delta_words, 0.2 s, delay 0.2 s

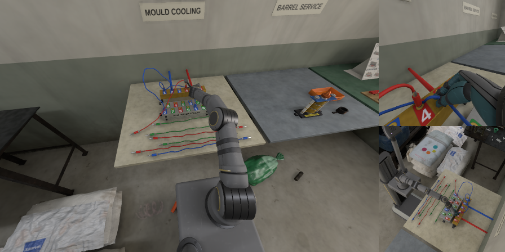R 17 545 790, -49 60 63, 79 0 61, 0, tips 4 31 105, 18 35 103, 6 39 106. Base. Head -9 52. Camera 674, 0 78 62, 100 0 0

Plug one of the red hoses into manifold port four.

R left 13 up 5 away 33 tipaway 6 ccw 3 tipleft 5 open 1t510524493i499498499m499493496 B500500500
